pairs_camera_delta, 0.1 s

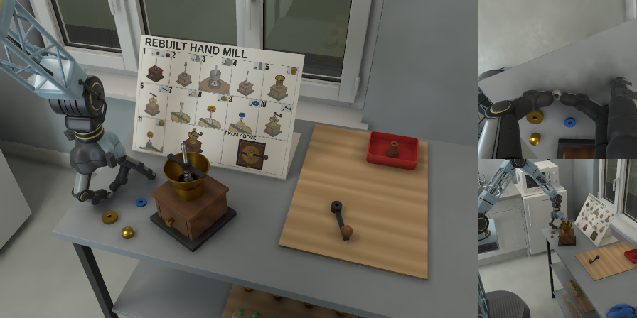R -309 80 1068, 4 74 67, 66 -52 54, 10, tips 0 -19 158, 30 107 171, 0 15 160, -30 104 172. Base. Camera 769, -3 -75 -66

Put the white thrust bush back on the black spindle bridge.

position x=+0 y=-3 z=-3 rotation rx=-0.4 ry=-0.2 rz=+0.3 grip=-10 thumb thumb_x=+0 thumb_y=+5 thumb_z=-3 index index_x=+0 index_y=+1 index_z=+0 middle middle_x=+0 middle_y=-7 middle_z=-4 ring ring_x=+0 ring_y=-3 ring_z=+2
